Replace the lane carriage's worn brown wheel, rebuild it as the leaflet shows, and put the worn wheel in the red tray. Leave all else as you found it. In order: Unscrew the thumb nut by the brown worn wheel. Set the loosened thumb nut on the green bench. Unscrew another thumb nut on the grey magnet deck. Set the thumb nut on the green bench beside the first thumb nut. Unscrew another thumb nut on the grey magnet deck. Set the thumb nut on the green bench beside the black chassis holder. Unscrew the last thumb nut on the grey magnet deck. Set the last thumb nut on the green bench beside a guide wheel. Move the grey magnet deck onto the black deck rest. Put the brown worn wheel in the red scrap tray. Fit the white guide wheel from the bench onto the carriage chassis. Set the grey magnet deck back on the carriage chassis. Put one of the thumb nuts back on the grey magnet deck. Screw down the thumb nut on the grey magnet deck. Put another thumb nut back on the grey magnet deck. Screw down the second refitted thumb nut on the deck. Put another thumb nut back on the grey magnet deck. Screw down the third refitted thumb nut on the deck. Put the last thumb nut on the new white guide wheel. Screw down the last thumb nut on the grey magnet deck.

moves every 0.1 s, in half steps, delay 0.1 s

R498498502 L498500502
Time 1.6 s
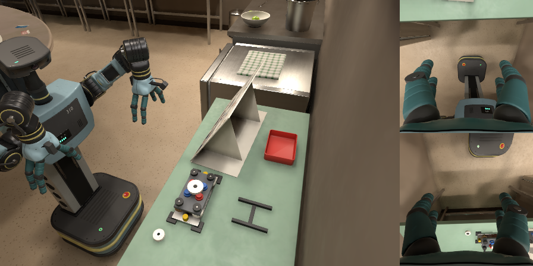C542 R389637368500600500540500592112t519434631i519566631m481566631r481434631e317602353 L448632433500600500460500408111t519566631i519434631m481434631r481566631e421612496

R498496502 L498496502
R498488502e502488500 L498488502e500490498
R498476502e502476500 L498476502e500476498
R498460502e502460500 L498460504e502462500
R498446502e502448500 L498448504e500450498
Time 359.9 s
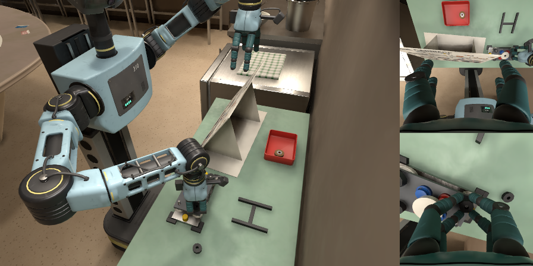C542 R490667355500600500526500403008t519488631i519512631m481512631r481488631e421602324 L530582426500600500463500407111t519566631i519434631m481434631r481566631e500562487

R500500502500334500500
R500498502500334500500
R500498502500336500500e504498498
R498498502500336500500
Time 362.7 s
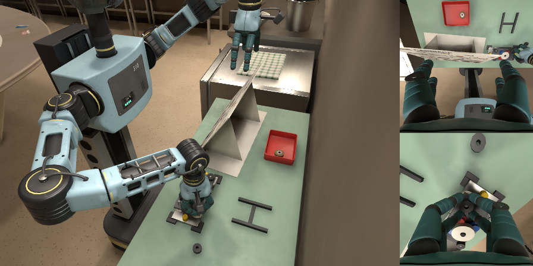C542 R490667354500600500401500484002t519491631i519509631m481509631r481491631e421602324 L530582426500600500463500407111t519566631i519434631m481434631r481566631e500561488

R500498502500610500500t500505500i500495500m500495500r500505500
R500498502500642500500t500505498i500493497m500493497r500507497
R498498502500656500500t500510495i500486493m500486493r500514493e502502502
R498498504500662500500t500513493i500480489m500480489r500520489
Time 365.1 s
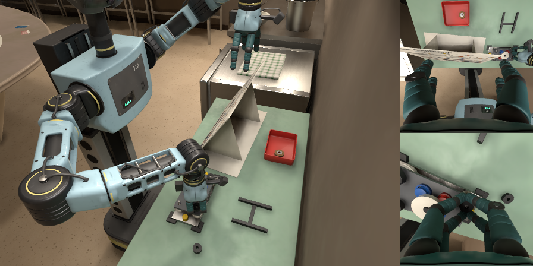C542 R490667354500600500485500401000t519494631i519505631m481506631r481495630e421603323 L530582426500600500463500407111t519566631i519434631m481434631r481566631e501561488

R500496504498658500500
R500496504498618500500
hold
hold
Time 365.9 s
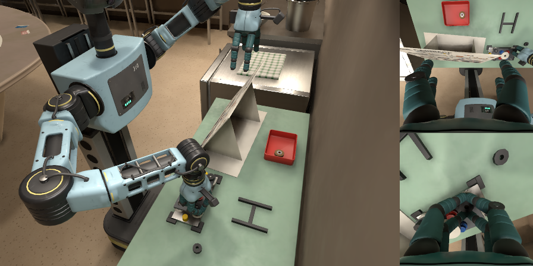C542 R490667354500600500422500437000t519494631i519505631m481506631r481495630e421602324 L530582426500600500463500407111t519566631i519434631m481434631r481566631e500561488

R500496504500484500500t499507496i500489494m500488494r500511494
R500496504500462500500t499502500i500497499m500496499r500503499
R500496504500422500500t500494500i500507500m500506500r500493500
R498498502500386500500i500506500e506498500
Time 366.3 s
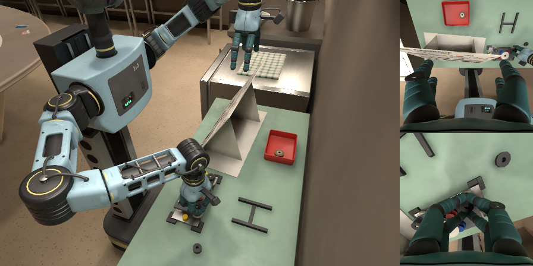C542 R490667355500600500433500425000t519493631i519507631m481507631r481494631e421603324 L530582426500600500463500407111t519566631i519434631m481434631r481566631e500561488

R498498502500358500500r500494500
R498500502500344500500
R498498502500338500500e502498498
R498498502500336500500
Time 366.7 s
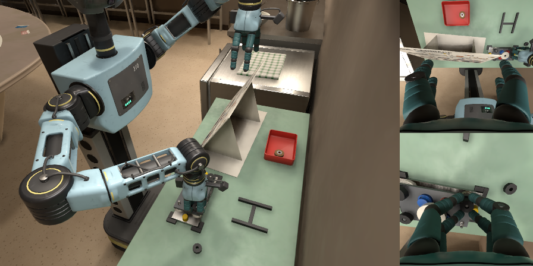C542 R490667355500600500504500400007t519489631i519512631m481512631r481488631e421602324 L530582426500600500463500407111t519566631i519434631m481434631r481566631e500561488

R498498502500334500500
R500498502500334500500e504498498
R500500502500334500500
R500500502500336500500
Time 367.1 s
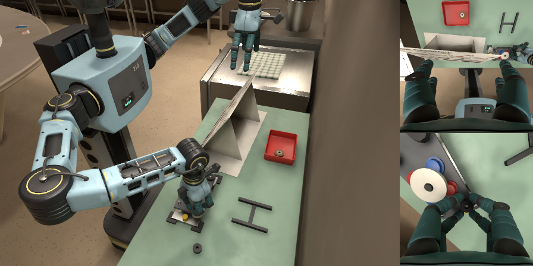C542 R490667355500600500580500439007t519488631i519512631m481512631r481488631e421602324 L530582426500600500463500407111t519566631i519434631m481434631r481566631e500561488

R498500502500336500500e504498498
R498498502500336500500
R498498502500334500500
R500498502500334502500e504498500
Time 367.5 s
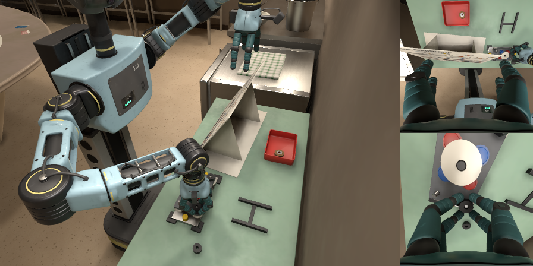C542 R490667355500600500598500522007t519488631i519512631m481512631r481488631e421602323 L530582426500600500463500407111t519566631i519434631m481434631r481566631e500561488

R500498502500334502500
R500498502500336502500
R498498502500336500500e504498500
R498498502500336500500
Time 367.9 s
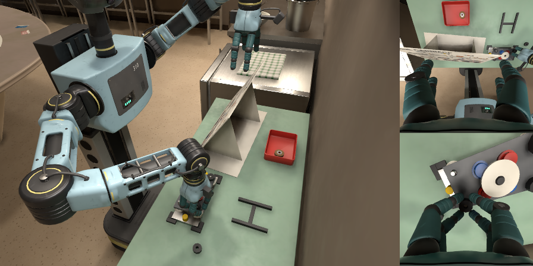C542 R490667355499600500546500589007t519488631i519512631m481512631r481488631e421602324 L530582426500600500463500407111t519566631i519434631m481434631r481566631e501561488

R498498502500336500500
R498498502500334500500e504498500
R498500502500334500500
R498500502500334500500
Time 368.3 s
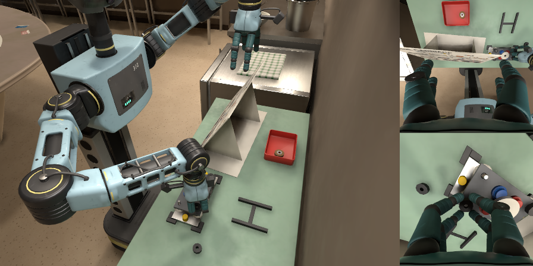C542 R490667355499600500461500592007t519488631i519512631m481512631r481488631e421602324 L530582426500600500463500407111t519566631i519434631m481434631r481566631e501561488

R498498502500336500500e502496500 Le498502496
R500498502500336500500
R500498502500336500500
R500498502500342500500
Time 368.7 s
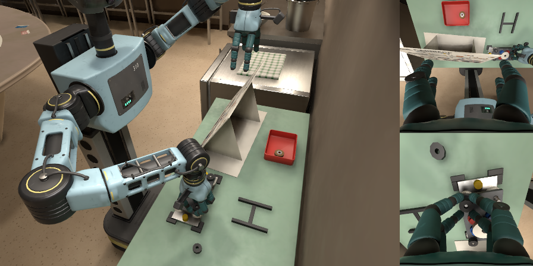C542 R490667354499600500405499530007t519488631i519512631m481512631r481488631e421602324 L530582426500600500463500407111t519566631i519434631m481434631r481566631e500561488

R498498502500384500500
R498498502500430498500
hold
hold
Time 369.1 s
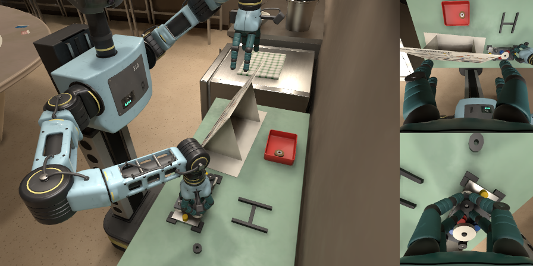C542 R490667355500600500402500480007t519488631i519512631m481512631r481488631e421602324 L530582426500600500463500407111t519566631i519434631m481434631r481566631e500561488

hold
hold
R500500502500512500500t499504500i500495500m500495500r500504500
R498500502500530500500e506494502 Le498502496
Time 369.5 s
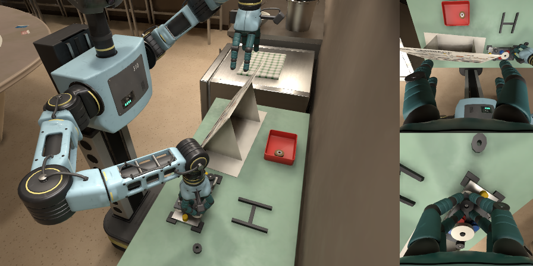C542 R490667354500600500402500480006t519489631i519511631m481512631r481488631e421602324 L530582426500600500463500407111t519566631i519434631m481434631r481566631e500561488

R498498502500570500500r500504500
R498498502500610500500t500504500i500495500m500495500r500505500
R498498502500642500500t500504500
R498498502500658500500t500501500i500497499m500497499r500502499e506498504
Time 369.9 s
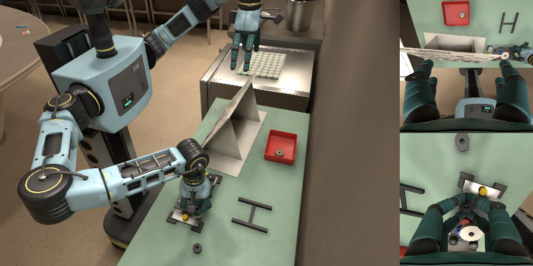C542 R490667354500600500403500526000t518493631i519507631m481507632r481493631e421602323 L530582426500600500463500407111t519566631i519434631m481434631r481566631e500561488

R500500504500664500500t500505497i500491495m500490495r500509495
R500500504500666500500t500510494i500484491m500483490r500516491
R500500502500666500500t500512493i500482489m500481489r500518490
R500498502500666500500t500512494i500483490e504498504
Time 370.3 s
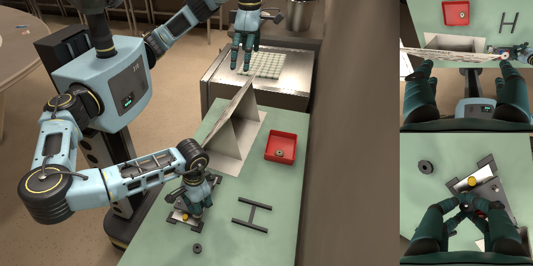C542 R490667354500600500457500590000t518493630i519505630m481506630r481494630e421602324 L530582426500600500463500407111t519566631i519434631m481434631r481566631e500561487

R500498502500666500500
R500498502500666500500
R498498502500666500500
R498498502500666500500e504502500
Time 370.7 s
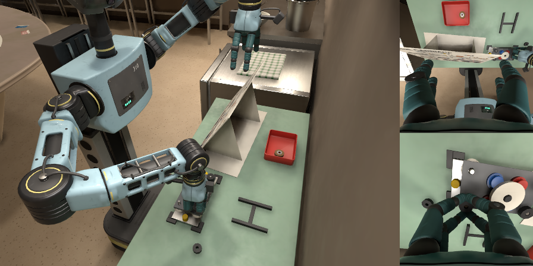C542 R490667354500600500542500591000t519493630i519504630m481505630r481495630e421602324 L530582426500600500463500407111t519566631i519434631m481434631r481566631e500561488

R498498502500666500500
R498498502500666500500
R498498502500666500500e504500498
R498498502500666500500
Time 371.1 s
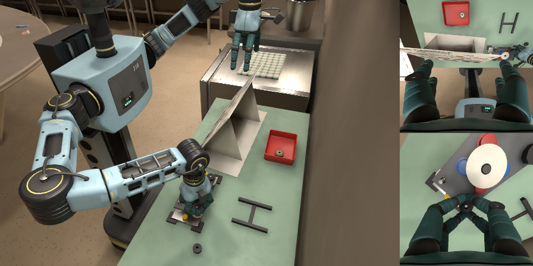C542 R490667354500600500597500525000t519494630i519504630m481506630r481495630e421602324 L530582426500600500463500407111t519566631i519434631m481434631r481566631e500561488

R498498504500666500500
R498498504500666500500e504500498
R498498504500666500500
R498498504498666500500
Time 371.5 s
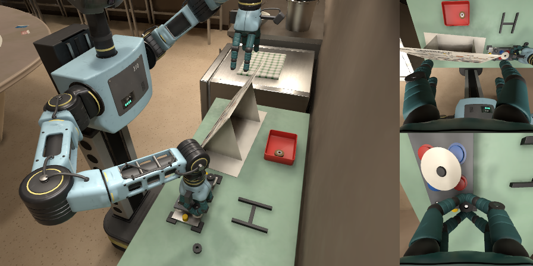C542 R490667354499600500581501442000t519494630i519504630m481506630r481495630e421602324 L530582426500600500463500407111t519566631i519434631m481434631r481566631e500561488

R500498504498666500500e506500500
R500498504498666500500
R500498504498666498500
R500498504498666498500e502498498
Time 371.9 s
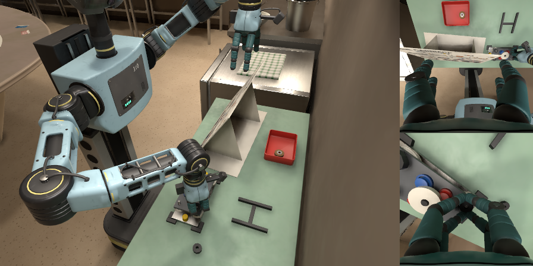C542 R490667354499600500507500400000t519494630i519504630m481506630r481495630e421603324 L530582426500600500463500407111t519566631i519434631m481434631r481566631e500561488

R498498504498666498500
R500498502500658500500
R500498502500618500500
R500498502500570500500
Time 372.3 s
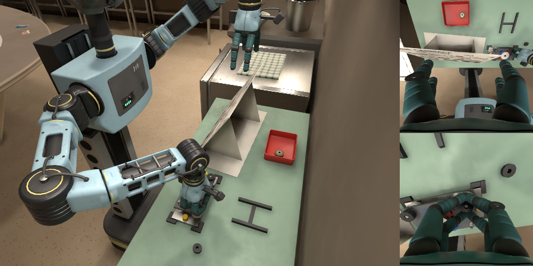C542 R490667354500600500432500427000t519494630i519504630m481506630r481495630e421603324 L530582426500600500463500407111t519566631i519434631m481434631r481566631e500561488

hold
hold
Rt500507497i500489495m500488494r500511495
Rt500508497i500488494m500487494
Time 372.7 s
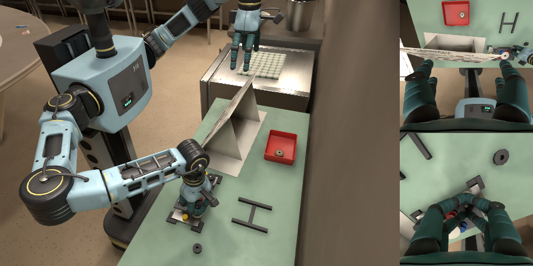C542 R490667354500600500423500437000t519493630i519505630m481506630r481495630e421603324 L530582426500600500463500407111t519566631i519434631m481434631r481566631e500561488

R500498504500498500500t500506498i500492496m500490495r500509496
R500498504500486500500t500501500i500499499m500498499r500502499
R500498504500464500500t500495501i500507501m500506501r500494501
R498498502500424500500e502494498
R498498502500386500500m500505500
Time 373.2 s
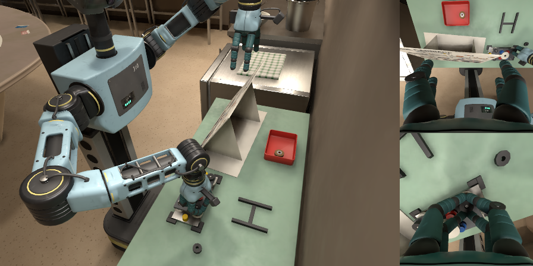C542 R490667355500600500429500429000t519491631i519508631m481508631r481492630e421603324 L530582426500600500463500407111t519566631i519434631m481434631r481566631e500561488

R498498502500358500500t500498500
R498498502500344500500
R498498502500338500500r500499500e504500500
R498500502500336500500
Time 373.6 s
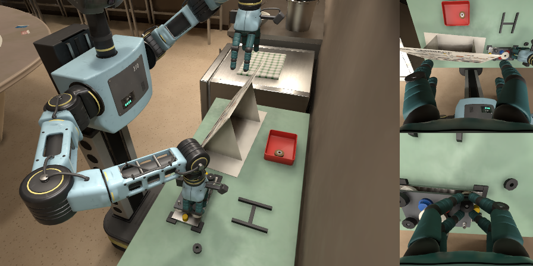C542 R490667355500600500494500400007t519488631i519512631m481512631r481489631e421603324 L530582426500600500463500407111t519566631i519434631m481434631r481566631e500561488

R498500502500336500500
R498498502500336500500e502498498
R498498502500334500500
R500498502500334500500
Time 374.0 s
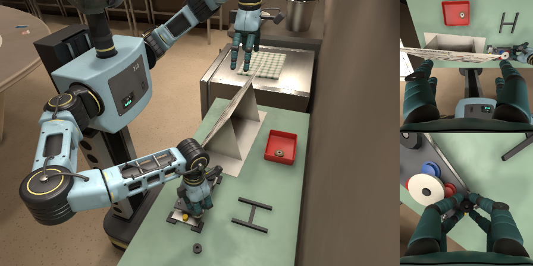C542 R490667355500600500572500431007t519488631i519512631m481512631r481488631e421602324 L530582426500600500463500407111t519566631i519434631m481434631r481566631e500561488

R500498502500334500500e504498500
R500498502500336500500
R500498502500336502500
R498500502500336502500e504498500
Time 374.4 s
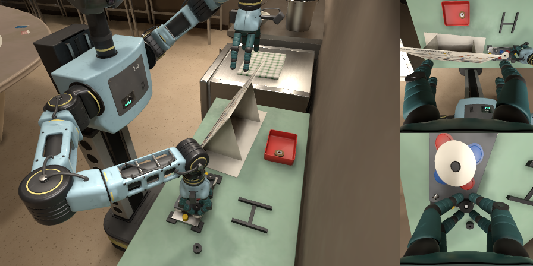C542 R490667355500600500599500511007t519488631i519512631m481512631r481488631e421602323 L530582426500600500463500407111t519566631i519434631m481434631r481566631e500561488

R498500502500334502500
R498500502500334500500
R500498502500334500500e504496500
R500498502500336500500 Le502508494
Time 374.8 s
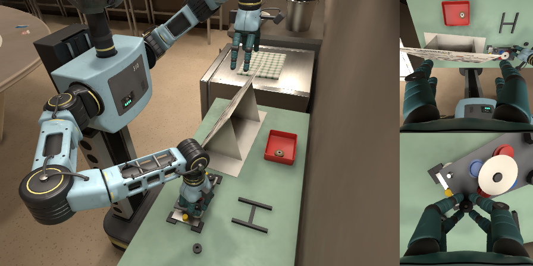C542 R490667355500600500555500583008t519488631i519512631m481512631r481488631e421602324 L530582426500600500463500407111t519566631i519434631m481434631r481566631e500561488

R498498502500336500500
R498498502500336500500e504498500
R498498502500334500500
R498498502500334500500
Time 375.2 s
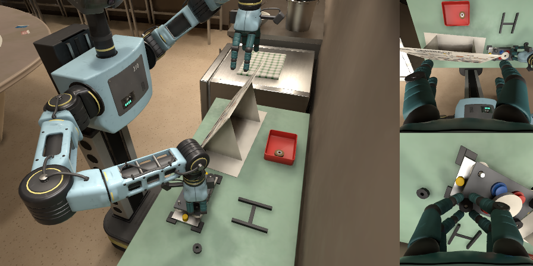C542 R490667355500600500472500596008t519488631i519512631m481512631r481488631e421602324 L530582426500600500463500407111t519566631i519434631m481434631r481566631e501561488

R498498502500334500500e506498500
R500498502500336500500
R500498502500336500500
R500498502500344500500e504496500 Le498502496
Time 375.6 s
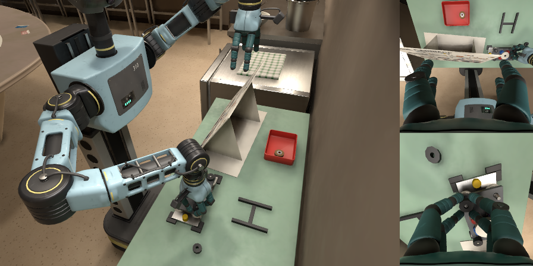C542 R490667354499600500408499540008t519488631i519512631m481512631r481488631e421602324 L530582426500600500463500407111t519566631i519434631m481434631r481566631e501561488

R498498502500384500500
R498498502500430498500
hold
R498500502
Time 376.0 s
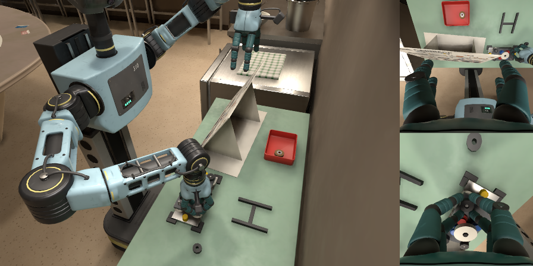C542 R490667355500600500402500481008t519488631i519512631m481512631r481488631e421601324 L530582426500600500463500407111t519566631i519434631m481434631r481566631e500561488

hold
hold
R498498502500512500500t500505500i500495500m500495500r500505500
R498498502500530500500
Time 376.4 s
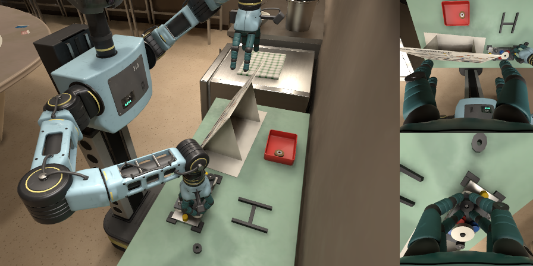C542 R490667355500600500402500479007t519488631i519512631m481512631r481488631e421601324 L530582426500600500463500407111t519566631i519434631m481434631r481566631e500561488

R498498502498572500500t500505500i500495500
R498498502498612500500t500505500i500495500m500495500r500505500
R500500502500644500500t500503499i500496498m500497499r500503499e506502500
R500500504500660500500t500508496i500488494m500489495r500511495
